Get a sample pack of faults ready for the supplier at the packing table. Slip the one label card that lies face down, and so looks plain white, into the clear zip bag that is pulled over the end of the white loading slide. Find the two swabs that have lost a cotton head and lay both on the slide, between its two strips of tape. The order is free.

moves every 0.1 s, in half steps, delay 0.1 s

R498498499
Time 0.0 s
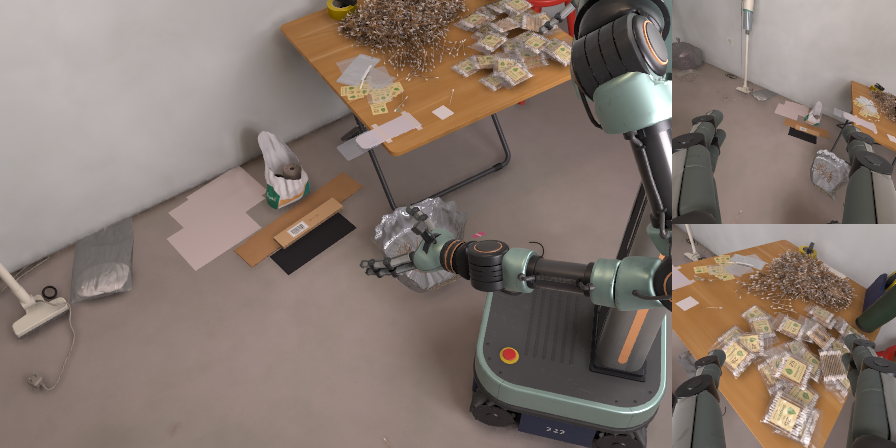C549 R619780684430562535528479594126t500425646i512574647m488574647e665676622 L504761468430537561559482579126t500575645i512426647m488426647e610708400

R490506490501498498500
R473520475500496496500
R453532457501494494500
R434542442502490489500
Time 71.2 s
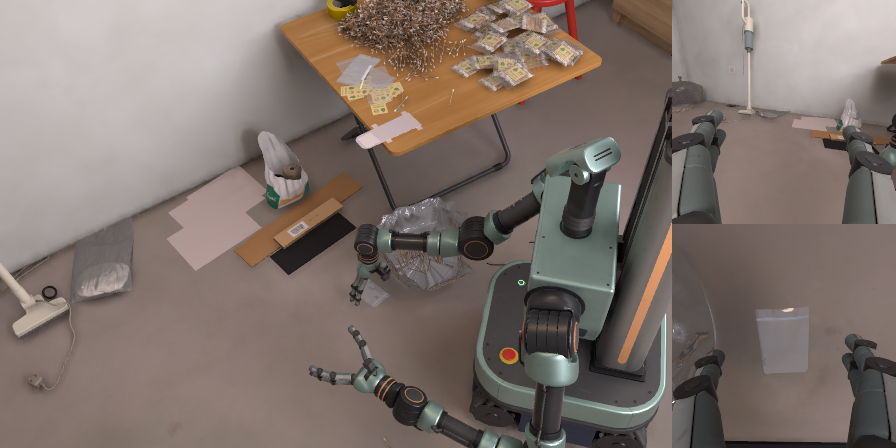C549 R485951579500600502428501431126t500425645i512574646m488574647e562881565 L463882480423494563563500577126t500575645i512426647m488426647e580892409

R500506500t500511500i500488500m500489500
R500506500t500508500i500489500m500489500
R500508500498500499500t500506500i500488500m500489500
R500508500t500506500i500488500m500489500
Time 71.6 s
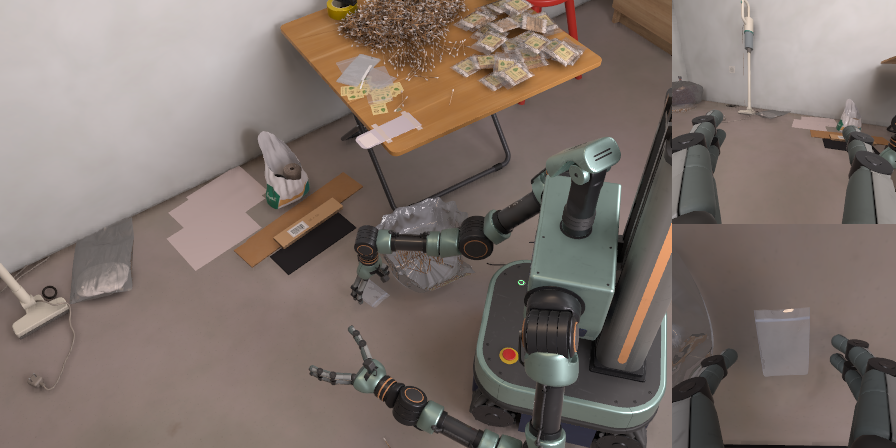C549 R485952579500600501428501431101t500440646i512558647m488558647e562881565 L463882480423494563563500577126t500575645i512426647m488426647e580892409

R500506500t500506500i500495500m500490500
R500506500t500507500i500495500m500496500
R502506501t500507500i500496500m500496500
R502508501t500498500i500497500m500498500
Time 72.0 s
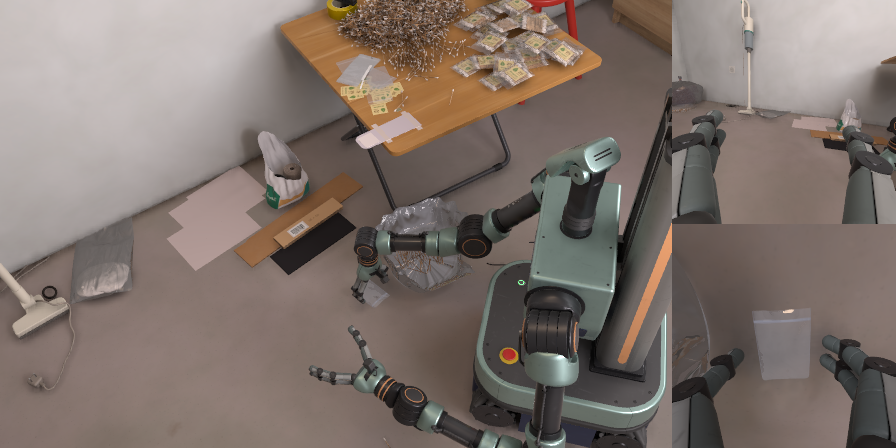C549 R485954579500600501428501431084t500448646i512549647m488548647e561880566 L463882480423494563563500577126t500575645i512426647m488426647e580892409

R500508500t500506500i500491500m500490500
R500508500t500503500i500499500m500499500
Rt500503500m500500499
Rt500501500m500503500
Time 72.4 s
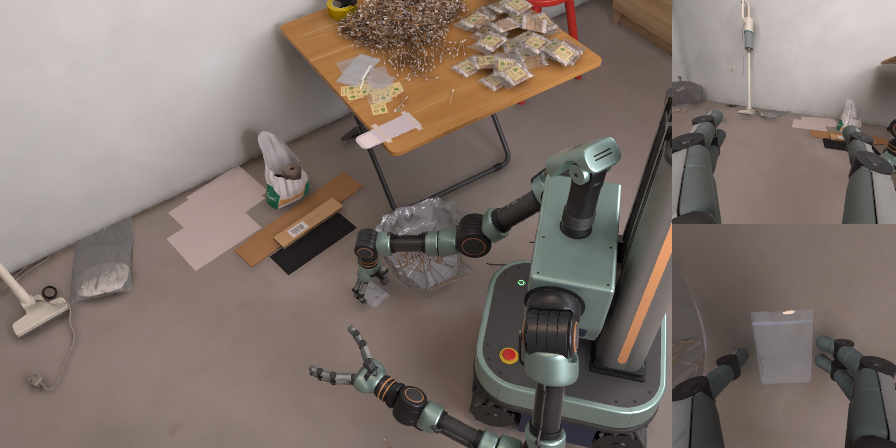C549 R485956579500600501428501431074t500452646i512544647m488543647e561879566 L463882480423494563563500577126t500575645i512426647m488426647e580892409

R500498500m500502500
hold
Rt500501499
hold
hold
R498498499
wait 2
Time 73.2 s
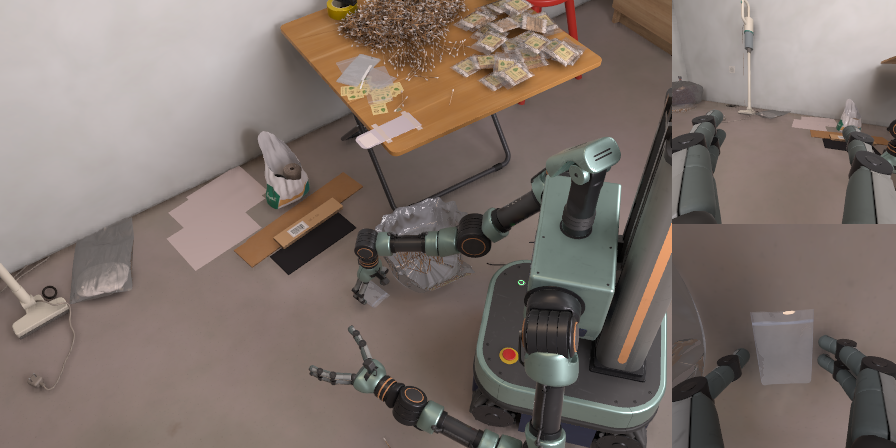C549 R485957579500600501428501431076t500453645i512546647m488546647e561879566 L463882480423494563563500577126t500575645i512426647m488426647e580892409

hold
R502500501t500505497i500495496m500495496
R502502501
R502502501t500505495i500495495m500495495
Rt500505499i500497500m500497500
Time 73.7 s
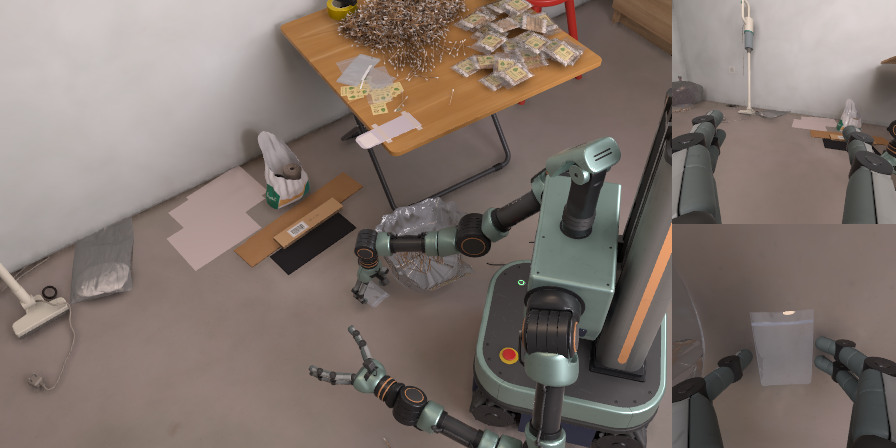C549 R485957579500600501428501431066t500457643i512541643m488541643e561879566 L463882480423494563563500577126t500575645i512426647m488426647e580892409

Rt500501498i500499498m500499498
Rt500502500i500498500m500498500
Rt500505499i500496499m500496499
Rt500499499i500501499m500501499
Rt500500501i500500499m500500499
R499502497499502502500t500497499i500503499m500502499
R499506497498502503500
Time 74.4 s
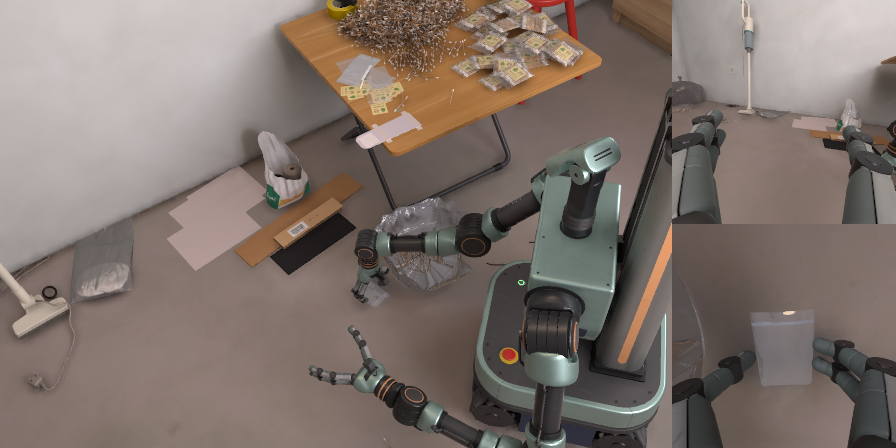C549 R485957579500600501427501431060t500461641i512538641m488538641e561879566 L463882480423494563563500577126t500575645i512426647m488426647e580892409

R501506498
R500506500m500501500
R500504500
R500502500
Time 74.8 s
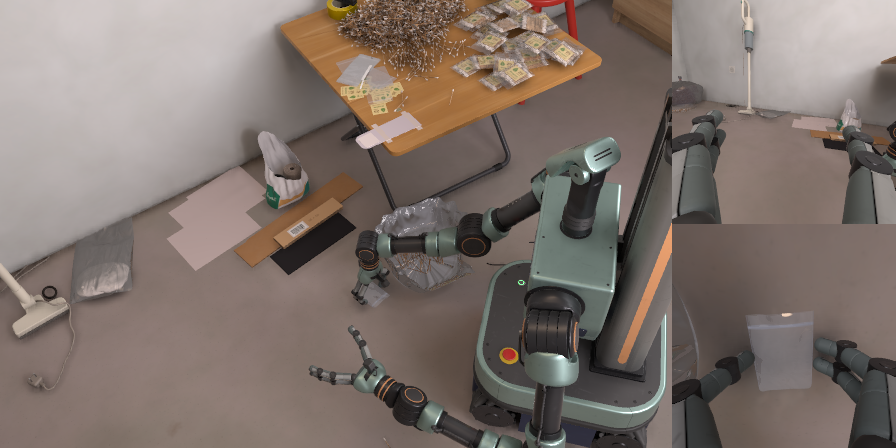C549 R484959579499600500427499432062t500460639i512540641m488539641e561879567 L463882480423494563563500577126t500575645i512426647m488426647e580892409

R500502500
R500502500
hold
R500500500
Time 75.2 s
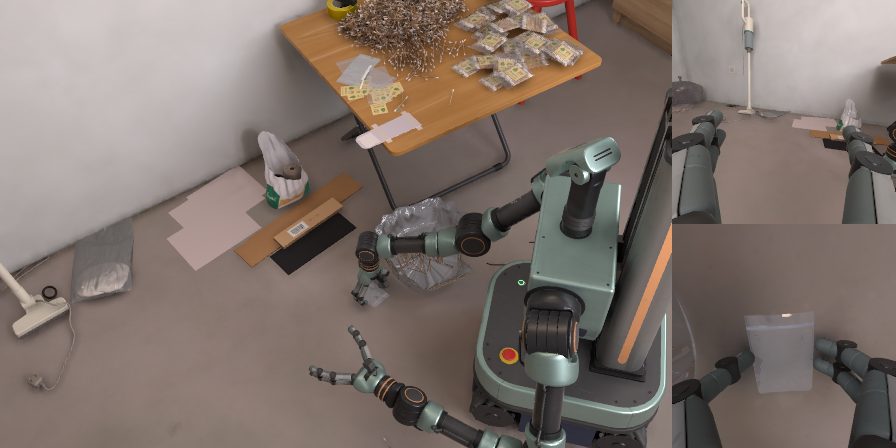C549 R484960579499600500427499432062t500460639i512540641m488539641e560879567 L463882480423494563563500577126t500575645i512426647m488426647e580892409

hold
R500500500
R500500500
hold
R500500500
hold
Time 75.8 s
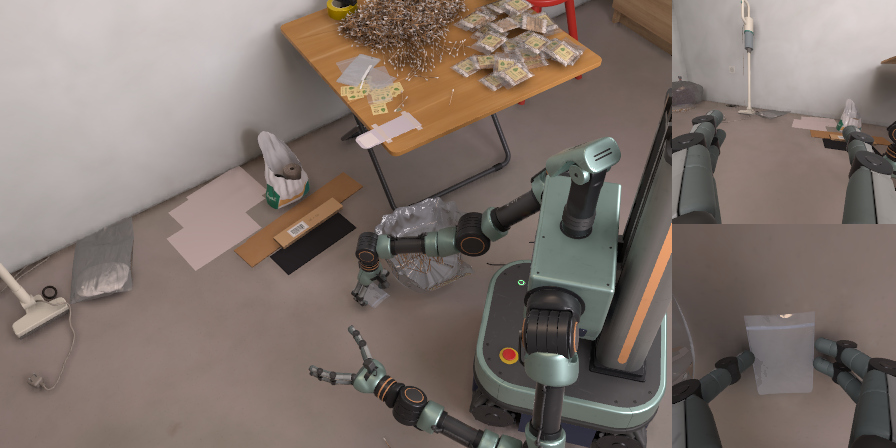C549 R484960579499600500427499432062t500460639i512540641m488539641e560879567 L463882480423494563563500577126t500575645i512426647m488426647e580892409

hold
R500498500
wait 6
R502500501
hold
Rt500499501
hold
hold
R500502500t500502498i500499500
R500504500t500503500i500497500m500497500
Rt500507499i500494499m500494499
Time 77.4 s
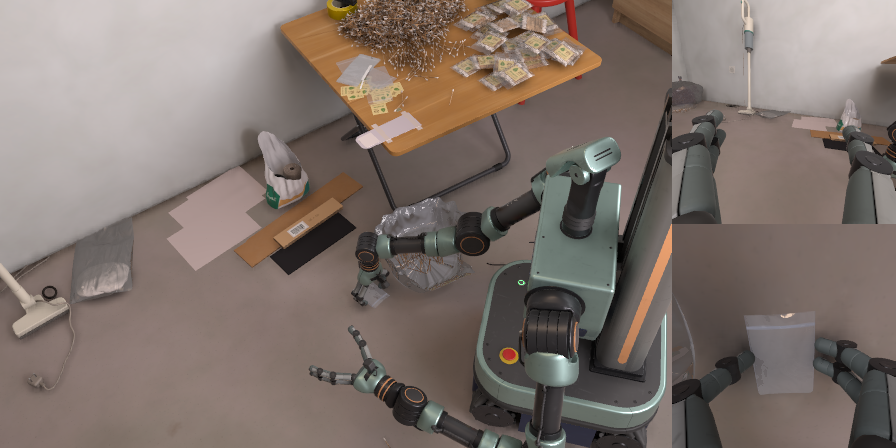C549 R484960579499600500427499432061t500461639i512539640m488539641e560878567 L463882480423494563563500577126t500575645i512426647m488426647e580892409

R502504501t500510499i500491499m500492499
Rt500510498i500493499
Ri500496499m500496499
R501504498t500503499
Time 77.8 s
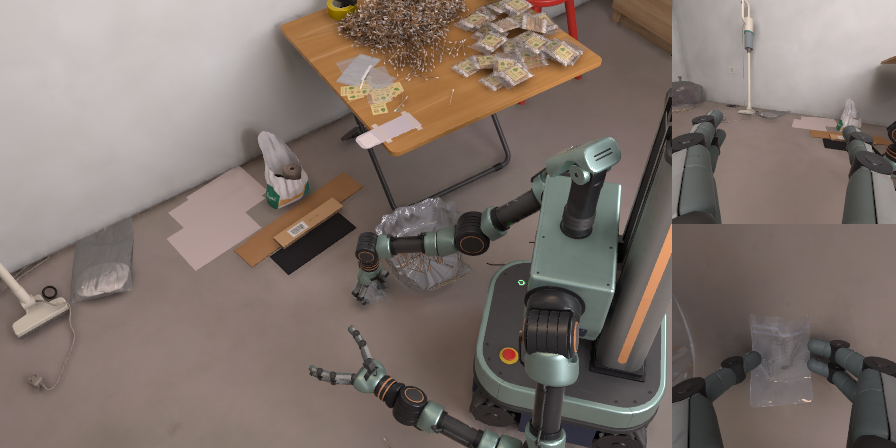C549 R484961579499600500427499432045t500469637i512532639m488532640e560878567 L463882480423494563563500577126t500575645i512426647m488426647e580892409

Rt500500499m500499499
R503502499t500499499i500500499m500500499
Rt500498499i500501499m500501499
hold
Rt500497500i500502499m500502499
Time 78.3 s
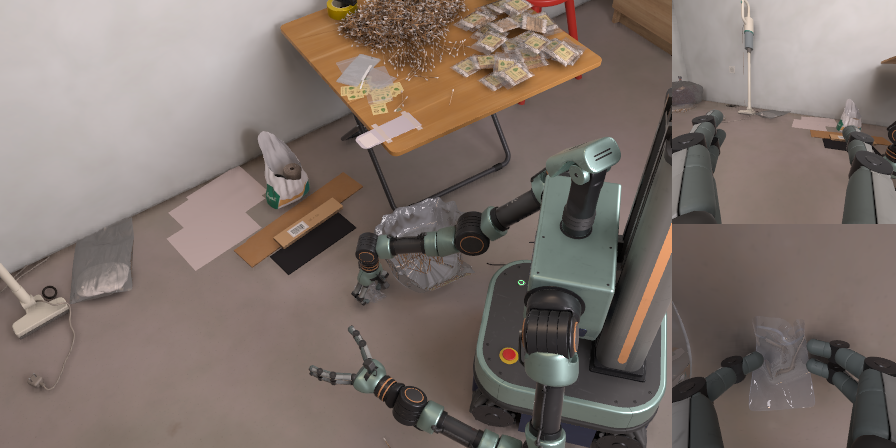C549 R484961579499600500427499432045t500470636i512531638m488531638e560878567 L463882480423494563563500577126t500575645i512426647m488426647e580892409

Rt500497500i500502499m500502499
Ri500502499m500502499
Rt500497499i500502499m500502499
Rm500502499
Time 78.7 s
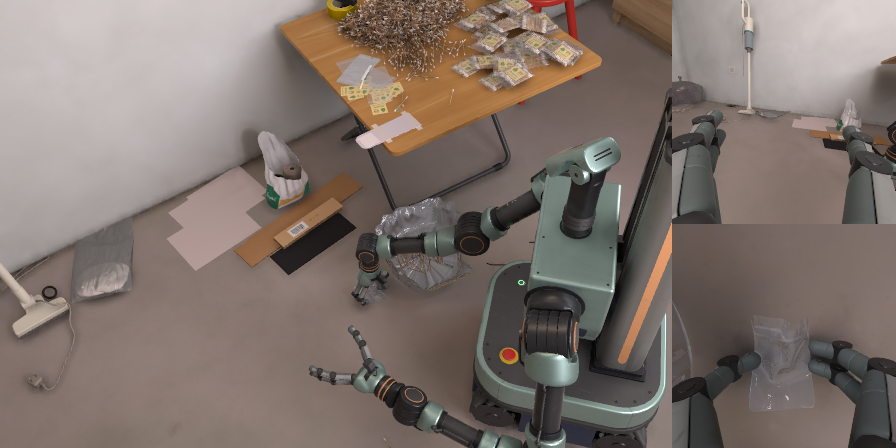C549 R484961579499600500427499432049t500467635i512533637m488533637e560878567 L463882480423494563563500577126t500575645i512426647m488426647e580892409

Ri500501499m500501499
Rt500497501i500503501m500503501
hold
Rt500497501
Rt500498501
Rt500498501
R500498500t500497501i500502501m500501501
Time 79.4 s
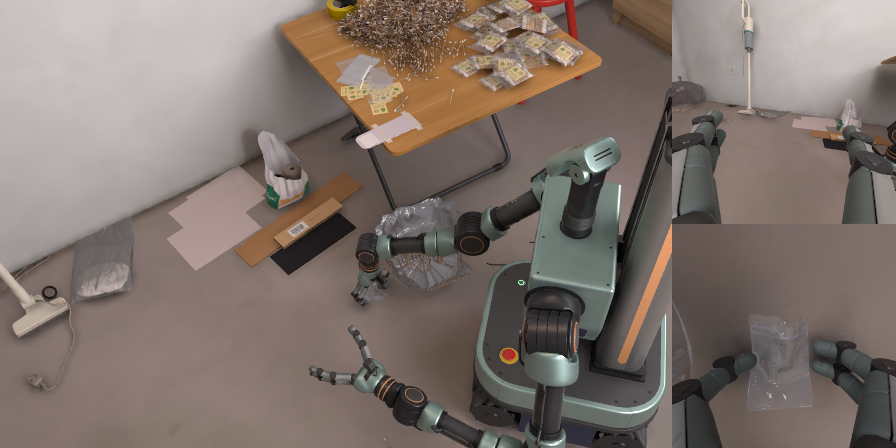C549 R484961579499600500427499432056t500463636i512536637m488537637e560878567 L463882480423494563563500577126t500575645i512426647m488426647e580892409

R500496500t500486510i500505508m500505508
R502494501t500484510i500512509m500512509
R503494502
R506498501t500489504i500507503m500507503
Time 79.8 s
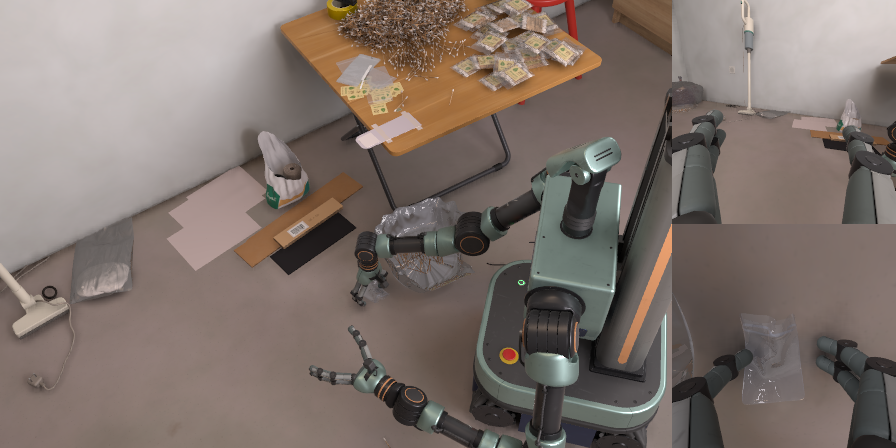C549 R484959579499600500427499432073t500455644i512546645m488546645e560878567 L463882480423494563563500577126t500575645i512426647m488426647e580892409

R505498499
R503492499t500497500m500501500
R500488500t500499499
R500486500t500501499
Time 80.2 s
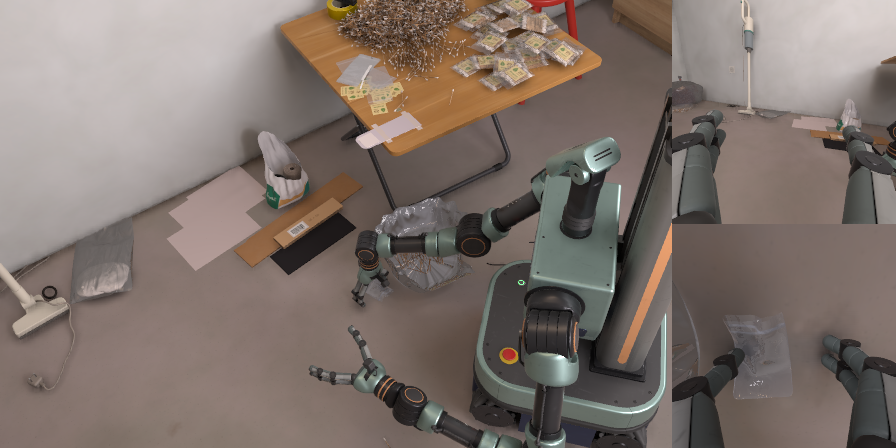C549 R484958579499600500427499432086t500447646i512550647m488550647e561879566 L463882480423494563563500577126t500575645i512426647m488426647e580892409

Rt500502499
R500494500
hold
hold
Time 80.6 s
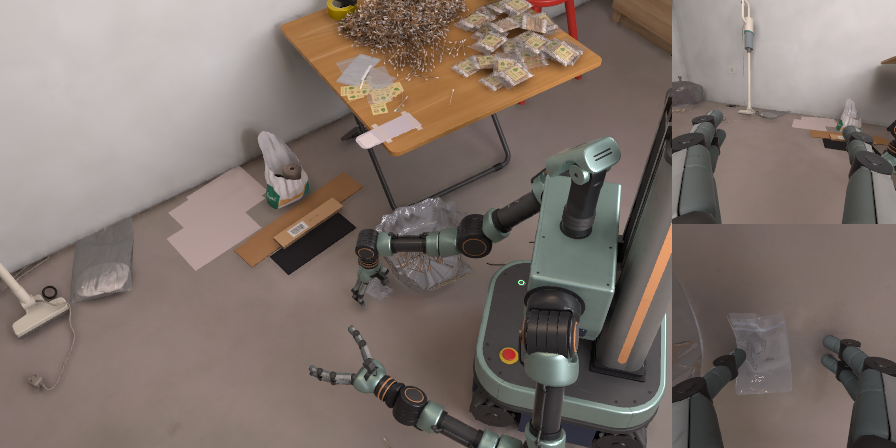C549 R484957579499600500427499432084t500449645i512550647m488550647e561880566 L463882480423494563563500577126t500575645i512426647m488426647e580892409

R505488496
R507476492
R511468488
R512468486
